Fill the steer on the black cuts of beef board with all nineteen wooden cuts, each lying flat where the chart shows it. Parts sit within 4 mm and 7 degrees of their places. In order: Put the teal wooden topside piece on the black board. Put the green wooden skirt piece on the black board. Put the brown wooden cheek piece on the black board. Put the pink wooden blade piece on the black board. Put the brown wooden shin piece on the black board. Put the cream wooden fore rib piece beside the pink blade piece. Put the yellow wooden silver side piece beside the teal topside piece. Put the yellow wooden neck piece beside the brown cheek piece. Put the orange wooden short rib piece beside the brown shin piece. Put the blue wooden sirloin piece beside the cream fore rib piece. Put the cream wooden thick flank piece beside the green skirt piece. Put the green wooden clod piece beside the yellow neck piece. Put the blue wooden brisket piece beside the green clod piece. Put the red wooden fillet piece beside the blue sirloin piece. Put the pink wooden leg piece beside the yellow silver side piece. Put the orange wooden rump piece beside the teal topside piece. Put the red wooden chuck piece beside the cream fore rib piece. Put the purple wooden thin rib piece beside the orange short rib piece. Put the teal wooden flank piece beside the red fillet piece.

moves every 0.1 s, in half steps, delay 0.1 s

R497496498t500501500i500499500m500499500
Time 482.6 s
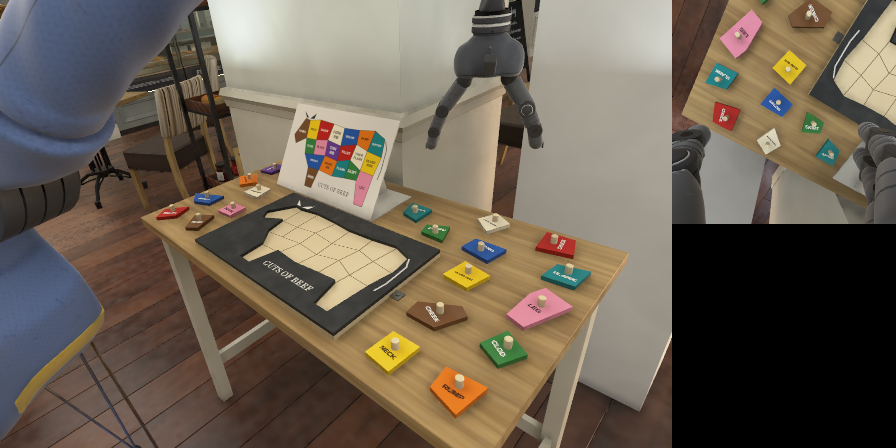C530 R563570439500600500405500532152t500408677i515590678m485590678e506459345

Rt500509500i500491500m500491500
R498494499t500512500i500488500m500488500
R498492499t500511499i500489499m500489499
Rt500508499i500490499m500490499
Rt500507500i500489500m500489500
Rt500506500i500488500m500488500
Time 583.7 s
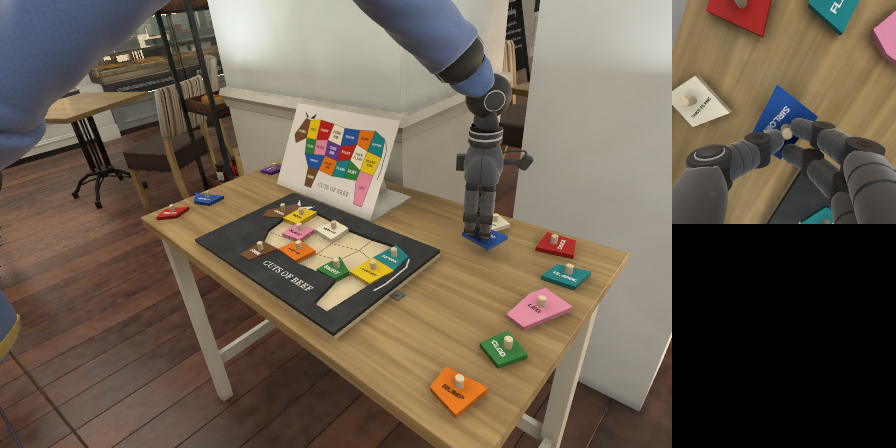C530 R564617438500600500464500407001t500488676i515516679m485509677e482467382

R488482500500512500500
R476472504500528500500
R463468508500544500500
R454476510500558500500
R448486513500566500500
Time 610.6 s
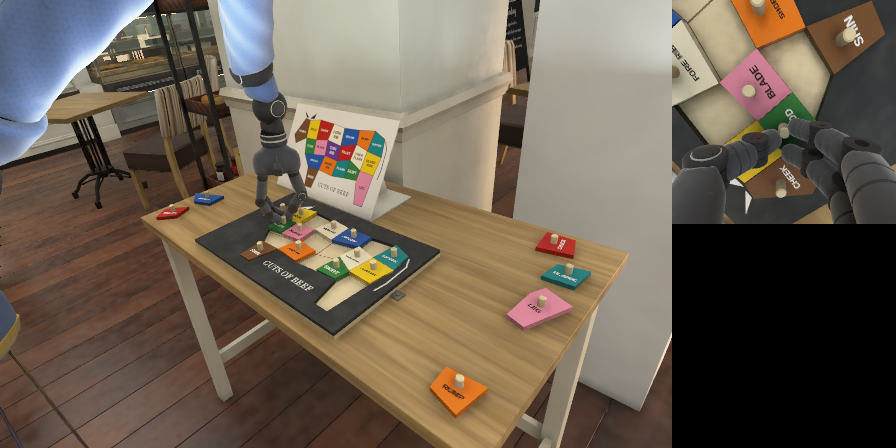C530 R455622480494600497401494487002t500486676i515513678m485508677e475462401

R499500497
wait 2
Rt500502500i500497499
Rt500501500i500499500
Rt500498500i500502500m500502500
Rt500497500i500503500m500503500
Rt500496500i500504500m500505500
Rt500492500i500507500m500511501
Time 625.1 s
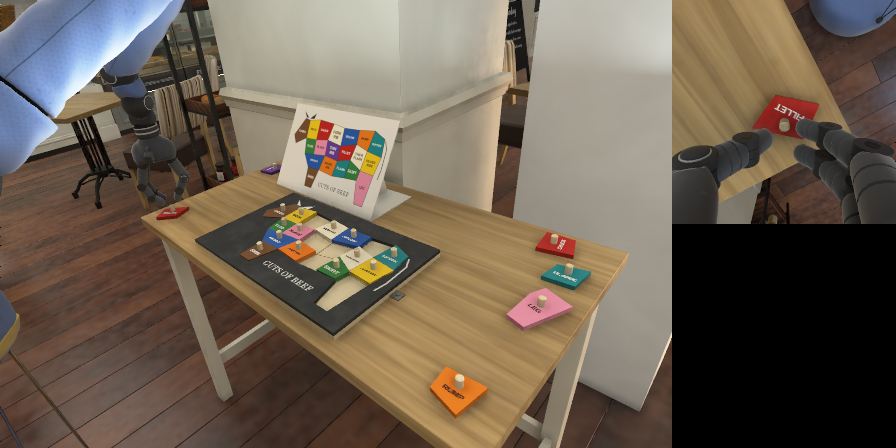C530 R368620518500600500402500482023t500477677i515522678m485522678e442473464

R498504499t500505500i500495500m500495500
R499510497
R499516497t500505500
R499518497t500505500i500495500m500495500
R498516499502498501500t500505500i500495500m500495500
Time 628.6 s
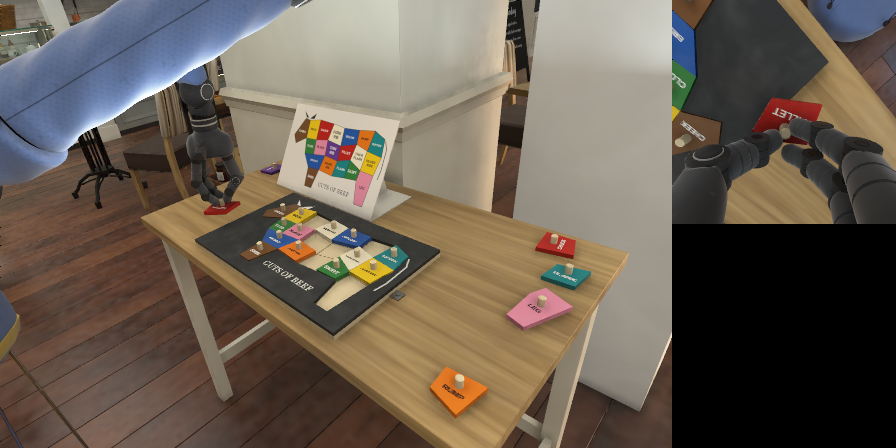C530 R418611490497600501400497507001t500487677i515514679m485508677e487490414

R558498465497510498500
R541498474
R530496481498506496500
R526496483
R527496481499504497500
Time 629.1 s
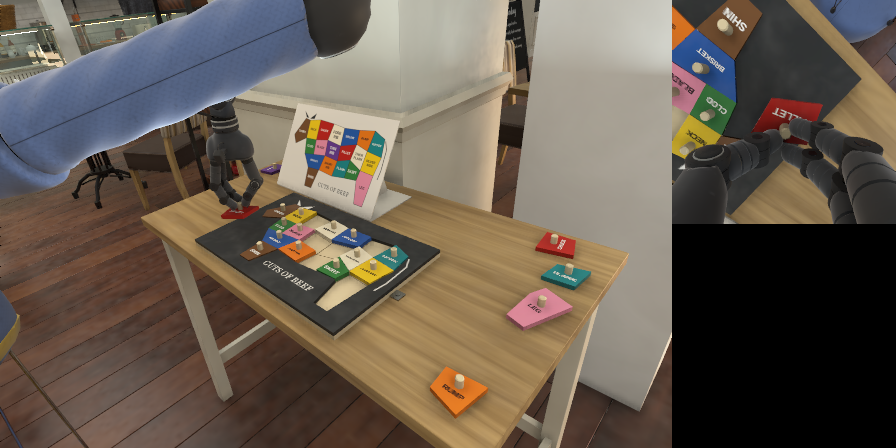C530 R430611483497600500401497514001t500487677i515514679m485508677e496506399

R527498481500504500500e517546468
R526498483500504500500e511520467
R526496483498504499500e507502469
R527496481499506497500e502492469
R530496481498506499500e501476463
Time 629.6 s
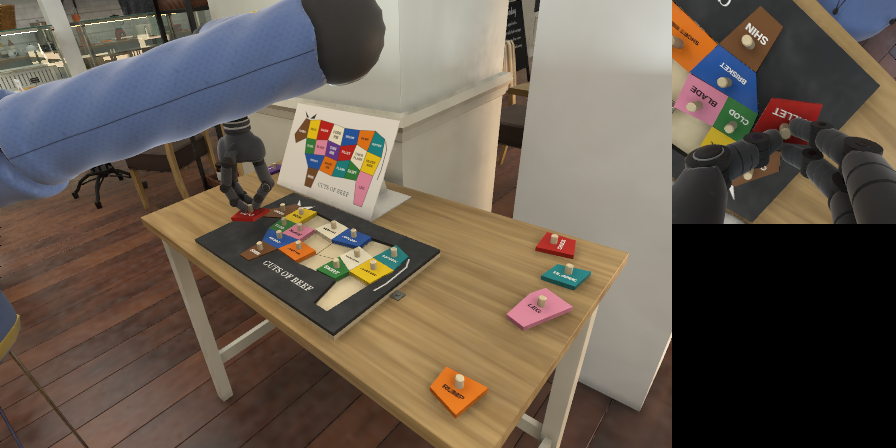C530 R439611478496600500402497518001t500487677i515514679m485508677e499513389

R534496478500506500500e494456459
R534496478500506500500e489436456
R534496478e484428460
R534496478500504500500e483432462
R539494477500506500500e488450458
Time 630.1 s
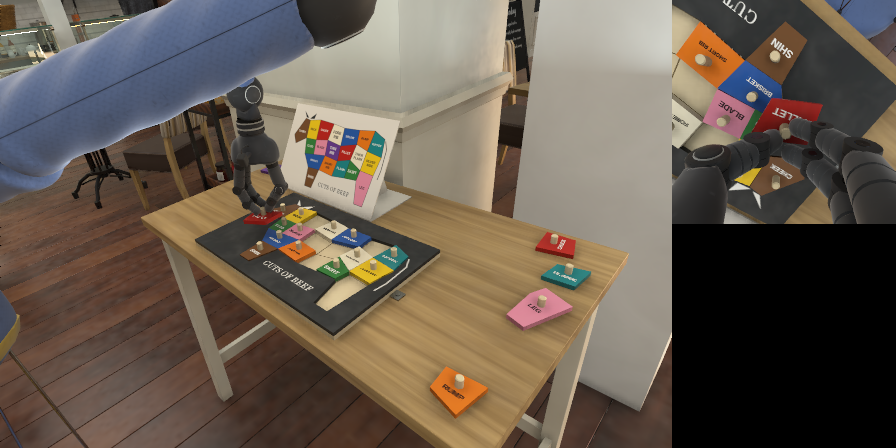C530 R447611474496600499402497522001t500487677i515514679m485508677e497501381

R562496463500510500500e486450438
R586496449502514501500e478440419
R604494439502516501500
R609494435500518500500
R609496435500518500500
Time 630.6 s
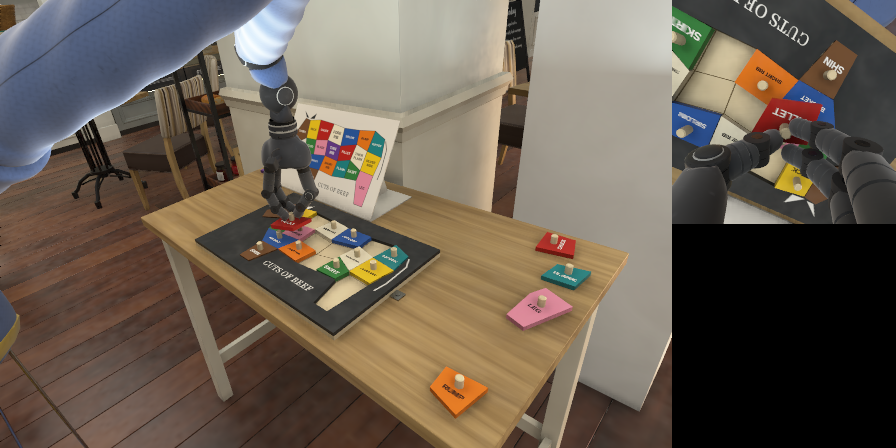C530 R470611460495600500406495534001t500487677i515514679m485508677e490483360

R607498438500516500500
R587500447500512500500
R562504463500510500500
R533516480
R512530491499502497500
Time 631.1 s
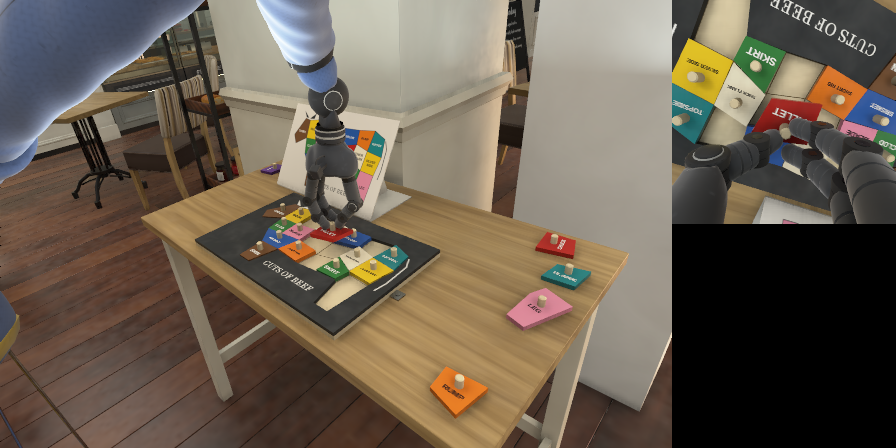C530 R490613450494600501410494544001t500487677i515514679m485508677e487477350

R500532496
R498522499
R498510499
hold
hold
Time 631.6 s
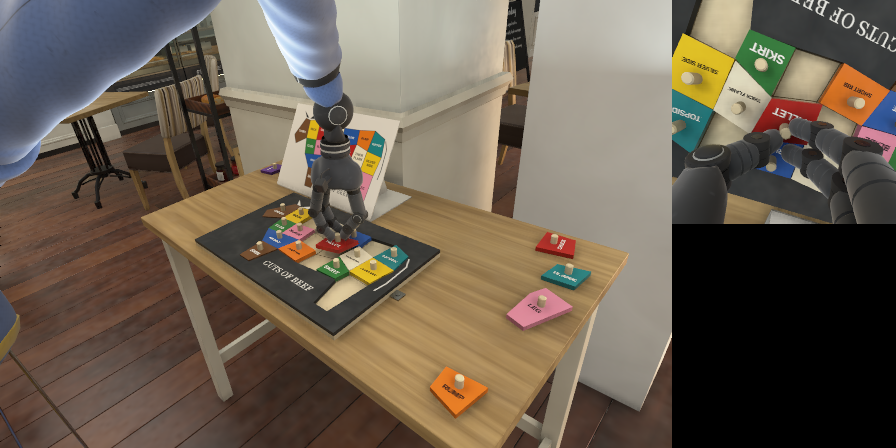C530 R491619449495600500410495544001t500487677i515514679m485508677e488480351

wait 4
R497496501
hold
hold
hold
R499500497
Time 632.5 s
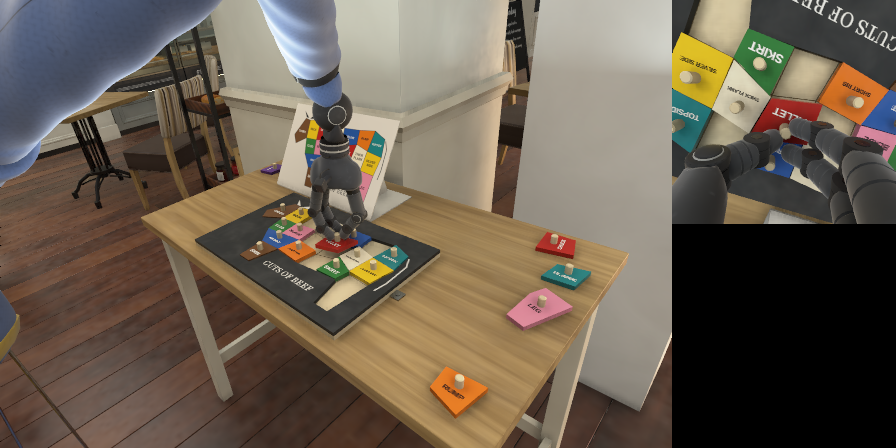C530 R491619449495600500410495544001t500487677i515514679m485508677e488480352

R499506497502502501500
R499510497
R499510497
R498510499500498500500
R498508499
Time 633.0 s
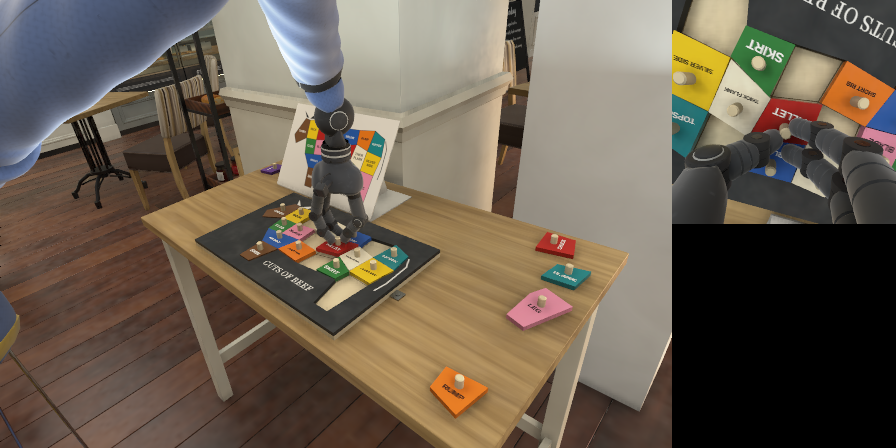C530 R491622449494600501411494545001t500487677i515514679m485508677e489481352

R498504499
hold
hold
hold
R499498497t500501500i500497499
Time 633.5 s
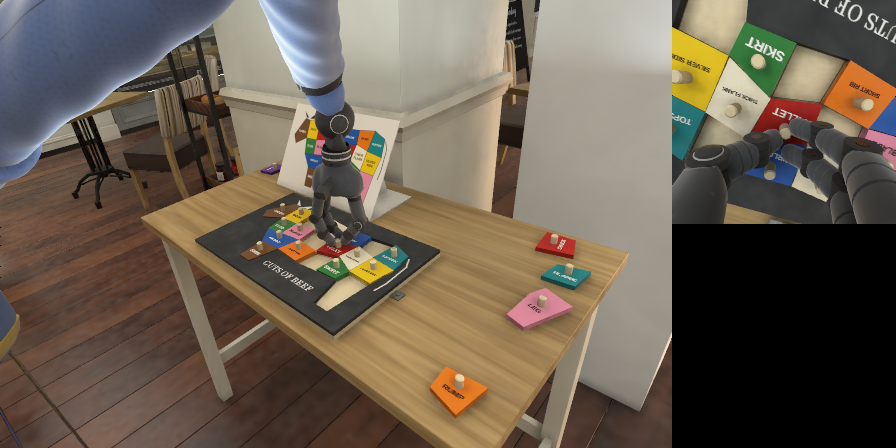C530 R491623449494600501410494544001t500487677i515514679m485508677e489482352

Rt500501500i500499500
Rt500498500i500502500m500502500
Rt500497500i500503500m500503500
Rt500495500i500504500m500505500
Rt500491500i500507499m500510500
Rt500489500m500511500
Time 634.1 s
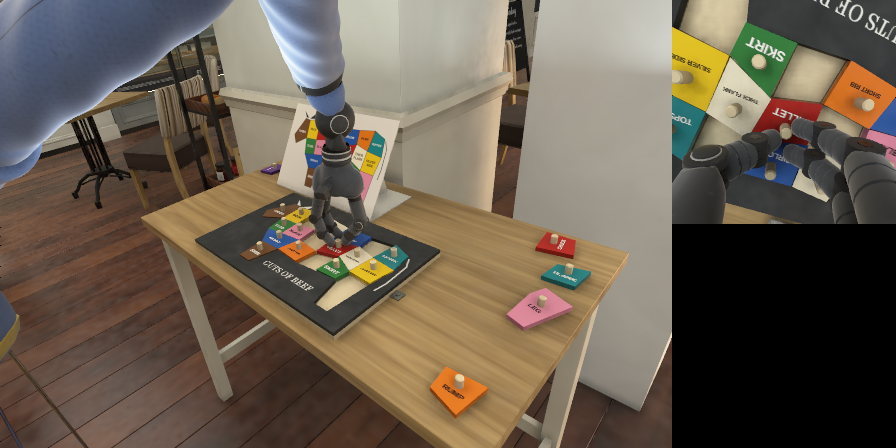C530 R491623449494600501410494544006t500485676i515518679m485511677e489482352

Rt500489500i500503499m500509501
Rt500492500i500501500
hold
R497490498
R498476499t500499501
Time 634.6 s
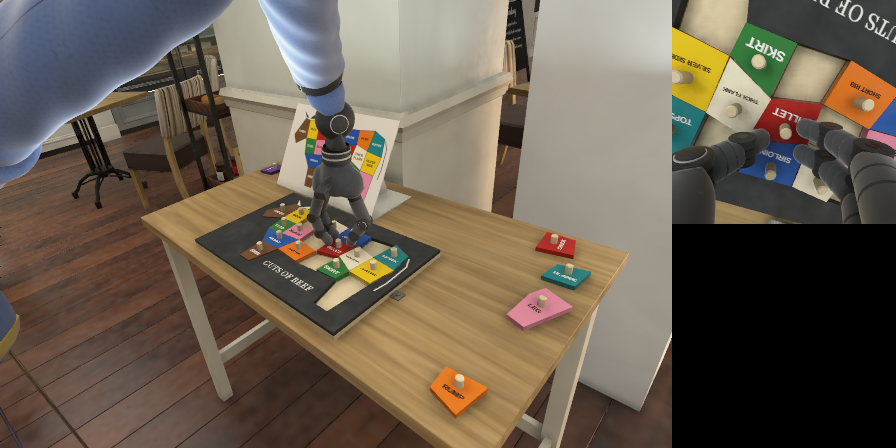C530 R491623449494600501410494544026t500473676i515523678m485522678e489482352

R506458494t500502501
R518442485t500504500
R538444472t500504500
R563464456500498500500
R584484445
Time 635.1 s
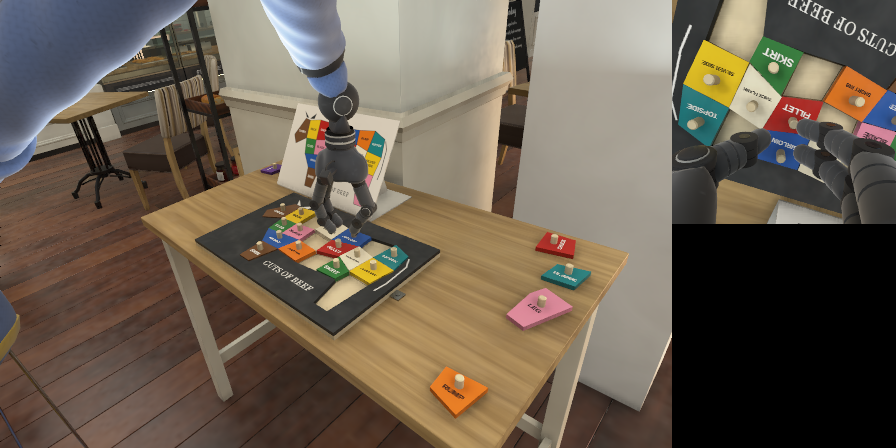C530 R497612445494600501410494544024t500476677i515523678m485522678e484474346

R595494438499498497500
R598496438499498497500
R597496435499498497500
R597496435500498496500
R596496436500498496500
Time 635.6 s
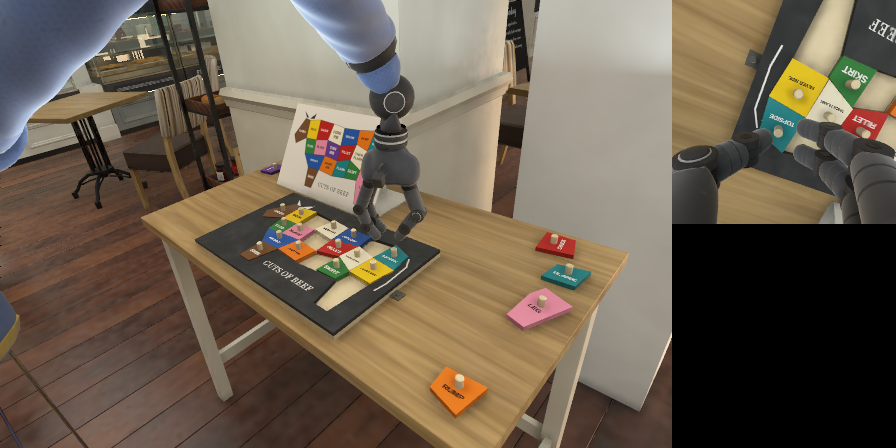C530 R520611431495600501410495542023t500476677i515523678m485522678e481471342

R597496435499498495500
R596496436499498495500
R596496436499498495500
R597496435500498496500
R599498436500498496500
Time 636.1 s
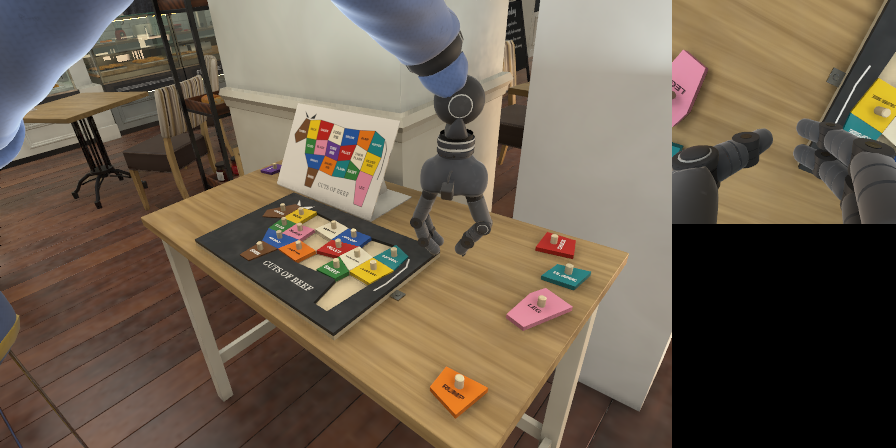C530 R546611415497600500409497540023t500476677i515523678m485522678e481470341

R598498438
R594498440498498496500
R588500443
R573514453500498496500
R553532466500498496500
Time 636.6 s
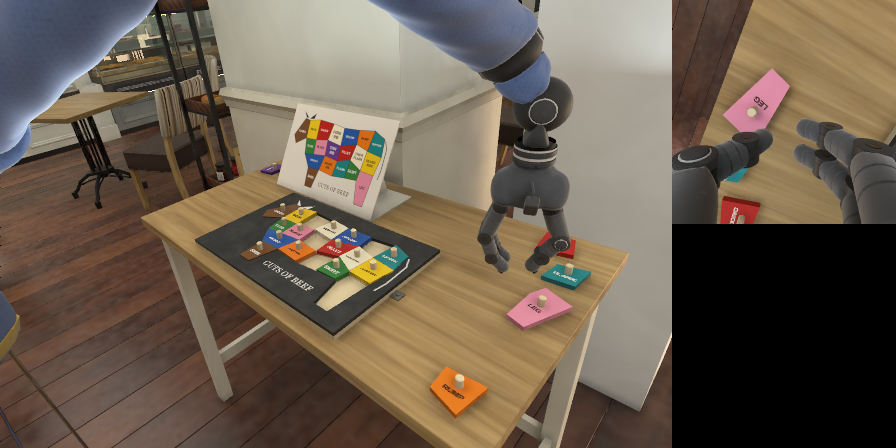C530 R572612398498600500408499539023t500476677i515523678m485522678e484474345

R527540481
R509534493
R498518499
R496506500
hold
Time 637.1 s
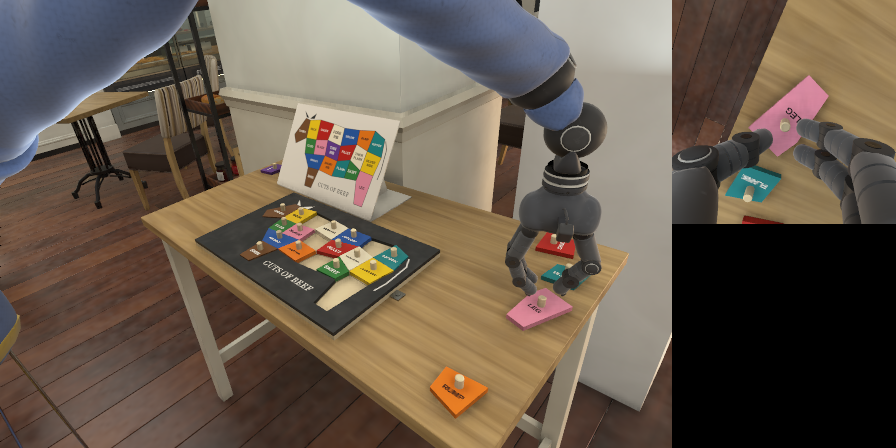C530 R579620394500600500408500538023t500476677i515523678m485522678e487480347

hold
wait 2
R499498502
hold
R497498501
hold
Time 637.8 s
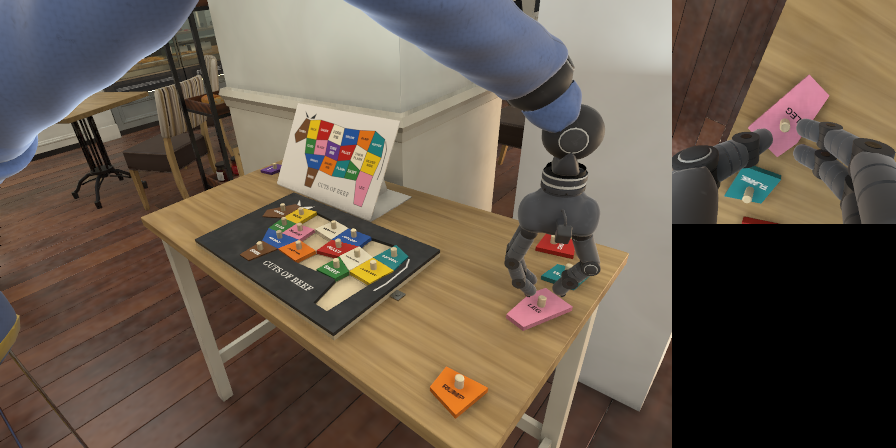C530 R580621394500600500408500538023t500476677i515523678m485522678e488480347

hold
R497502501t500504500i500496500m500496500
R499508502t500505500i500495500m500495500
R500516500t500505500i500495500m500495500
R498518499t500505500i500495500m500495500
R498514499t500505500i500495500m500495500
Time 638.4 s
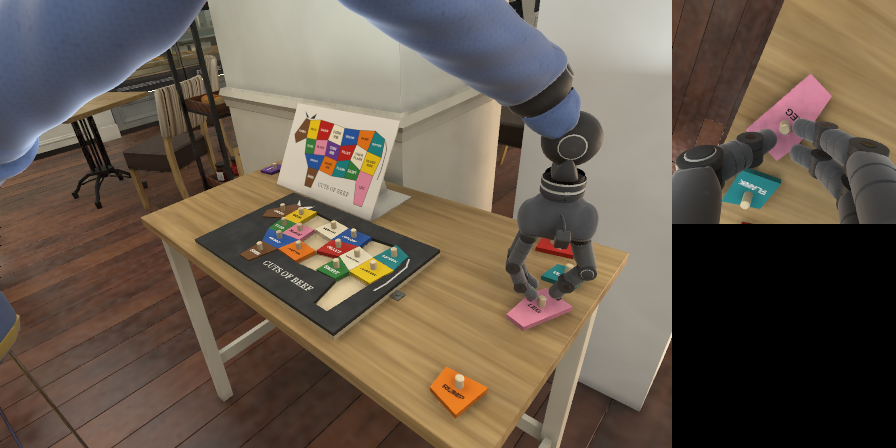C530 R580624394500600500408500538012t500482677i515517678m485517678e489482347

R498508499t500505500i500495500m500495500
Rt500505500i500495500m500495500
Rt500501500i500499500m500495500
Rt500499500m500495500
R497498501t500503499i500497499m500499500
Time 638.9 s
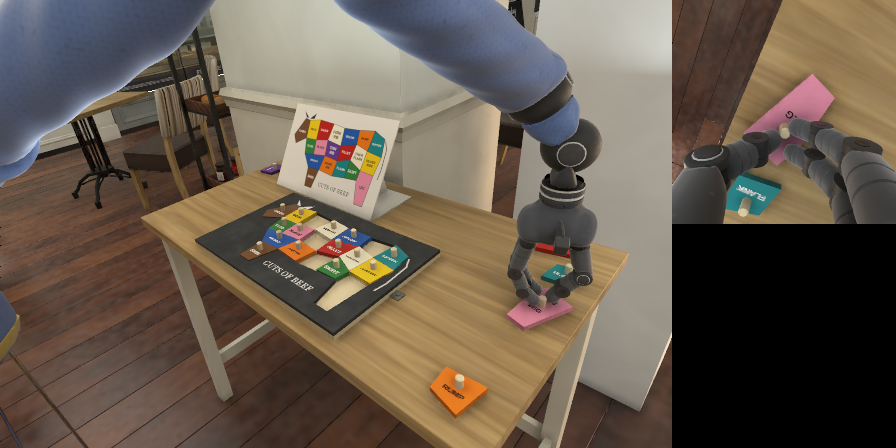C530 R580625394500600500408500538004t500485677i515514679m485510678e489483347

Rt500506498i500495498m500499499
hold
R498490499i500495498
R498480499
R498466499i500494498
R497458501
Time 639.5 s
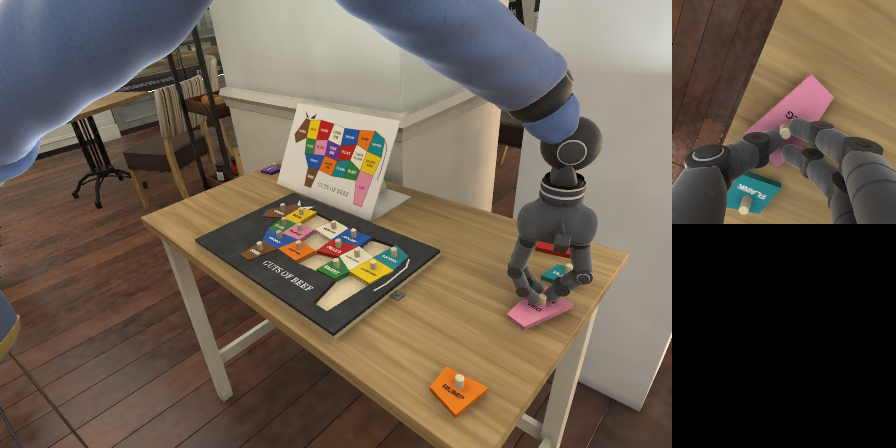C530 R580624394500600500408500538002t500487677i515514679m485508677e489482347

R497460501
R497472501
R498486499
hold
hold
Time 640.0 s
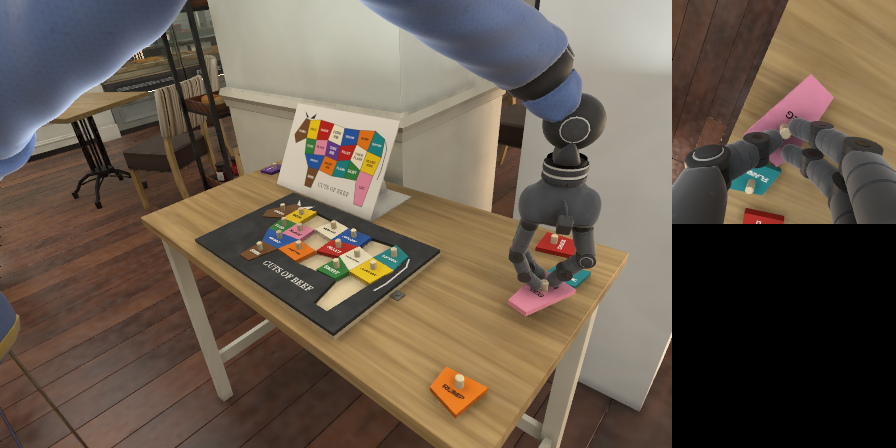C530 R580617394500600500408500538002t500487677i515514679m485508677e487478347

hold
hold
hold
R498494499
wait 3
R490490501
R477484503500498500500
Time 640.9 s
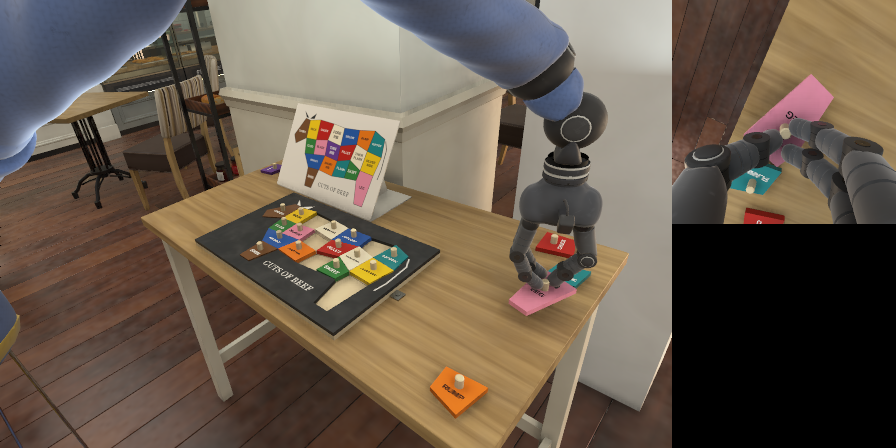C530 R580617394500600500408500538002t500487677i515514679m485508677e486478347

R453474509500494500500
R425470516499492502500e483478478
R403476521499492502500e479476469
R391488523501490503500e478476471
R386496523500488504500e479476476
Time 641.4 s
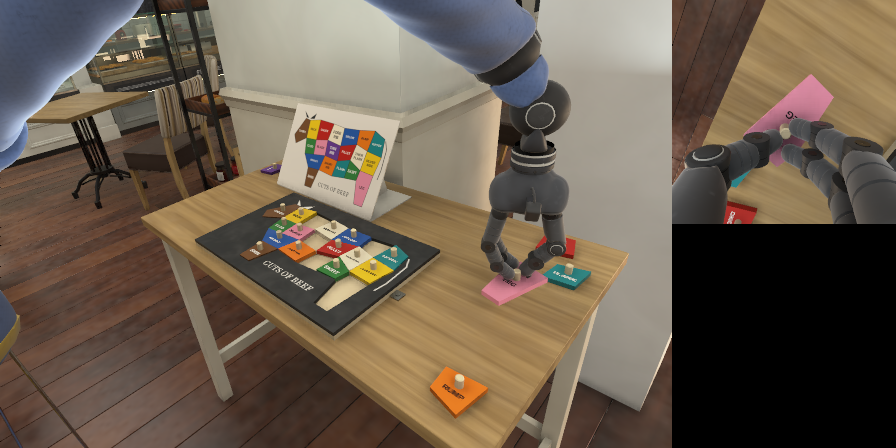C530 R565612397500600500406500534002t500487677i515514679m485508677e481471340

R387498525500488504500
R386498527498490503500
R385498524498490503500
R385498524500488504500
R385496524500488504500
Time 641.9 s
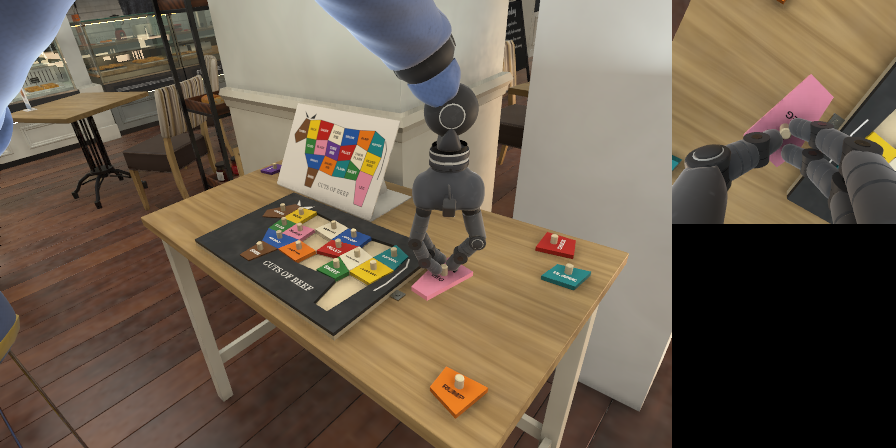C530 R536611403499600499403500524002t500487677i515514679m485508677e474463333

R387498525500490504500
R387498525500490504500
R387498525500488504500
R395498523498490503500
R414502519498492503500
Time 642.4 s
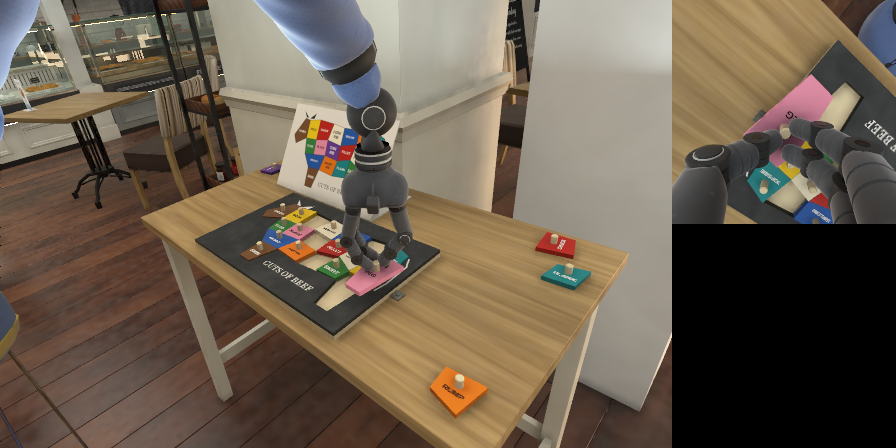C530 R506611410497600498401498514002t500487677i515514679m485508677e469459330

R441508513499494502500
R468522507
R486534503
R496530500501500503500
R498518499
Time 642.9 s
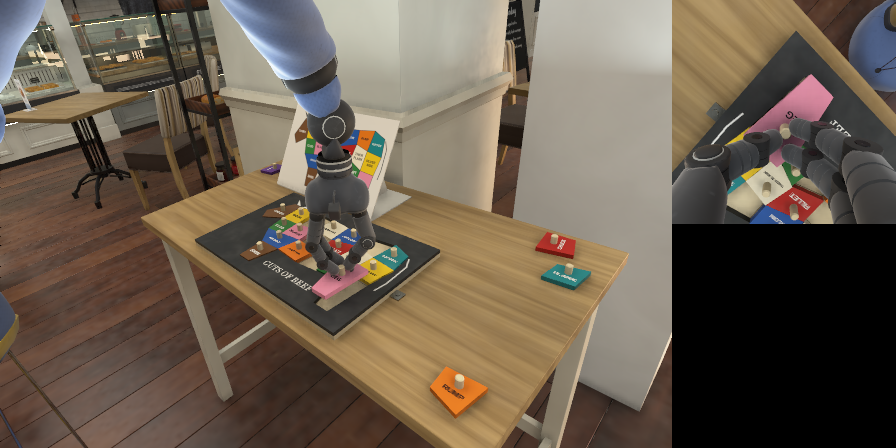C530 R493617413497600497400497510002t500487677i515514679m485508677e472461332

R498506499
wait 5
R498498499
hold
hold
hold
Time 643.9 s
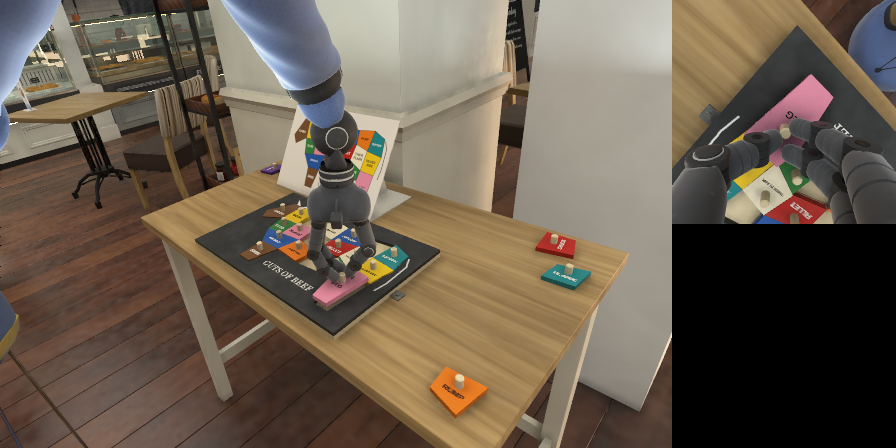C530 R493619413496600497401496509002t500487677i515514679m485508677e473462332

R499502502
R499506502498500499500
R499510502
R500512500
R498510499
R497508501
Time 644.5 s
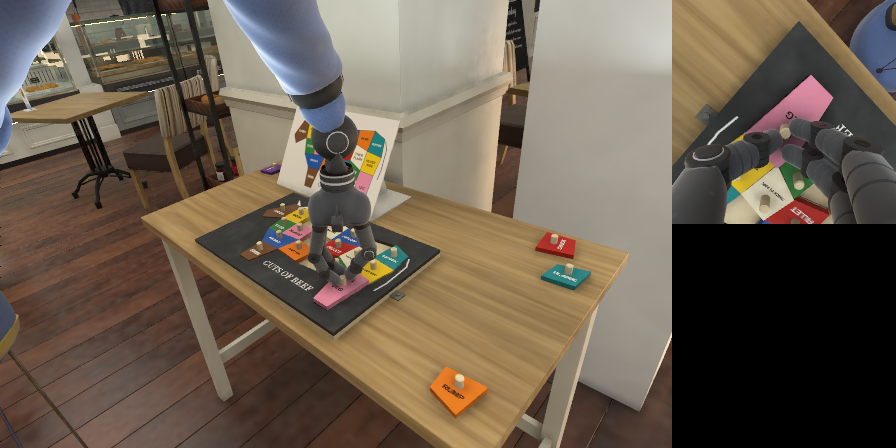C530 R493621413496600496401497509002t500487677i515514679m485508677e474463334

R497504501
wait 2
Rt500502499i500495499
Rt500501500i500498500
Rt500499500i500501500m500501500
Rt500498500i500502500m500503500
Rt500497500i500504500m500504500
Rt500496500i500504500m500505500
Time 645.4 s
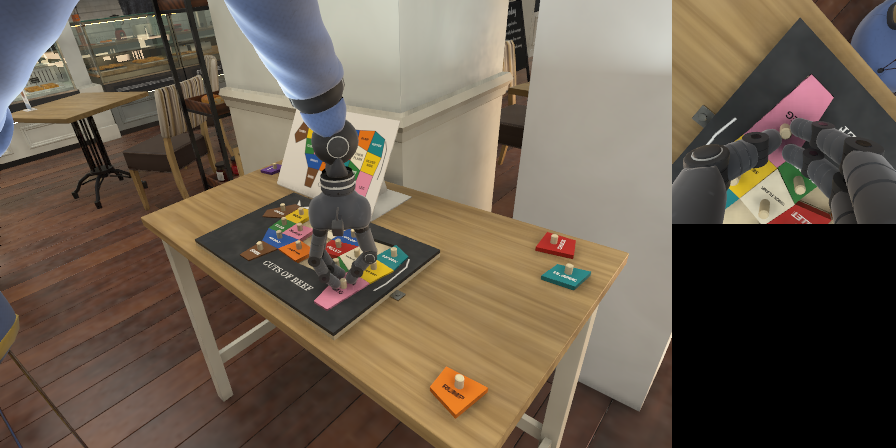C530 R493623413496600496401497509005t500485677i515516679m485510677e475464335

Rt500491500i500508500m500511501
Ri500504499
hold
hold
Rm500502500
